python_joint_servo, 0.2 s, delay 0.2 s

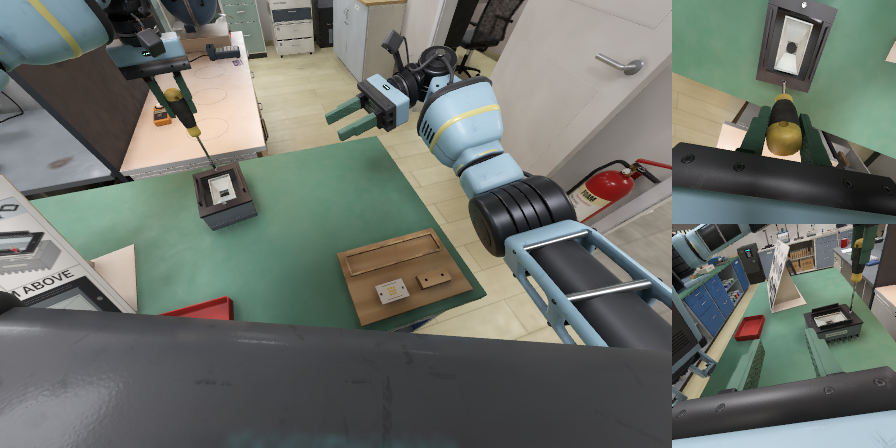R joints 92 0 -29 43 -74 102 -75, 565 27 248, -45 86 -26, 88 47 0, 50. L joints 125 36 -94 51 -83 101 -133, 627 373 236, -1 0 -100, -52 85 0, 33. Torso joints 447. Base. Head 4 55. Camera 162 4 490, 58 4 -82, 6 -100 0
right.servo_j([1.598, 0.005, -0.500, 0.746, -1.286, 1.780, -1.306])
right.gripper.move(0.050)
left.servo_j([2.188, 0.627, -1.643, 0.885, -1.457, 1.754, -2.330])
left.gripper.move(0.033)
torso.move(0.447)
base.move(0.000, 0.000, 0.000)
head.move(0.065, 0.956)

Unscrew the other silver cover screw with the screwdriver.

right.servo_j([1.601, 0.003, -0.500, 0.740, -1.286, 1.781, -1.309])
left.servo_j([2.189, 0.641, -1.649, 0.913, -1.454, 1.748, -1.415])
left.gripper.move(0.000)
head.move(0.063, 0.954)
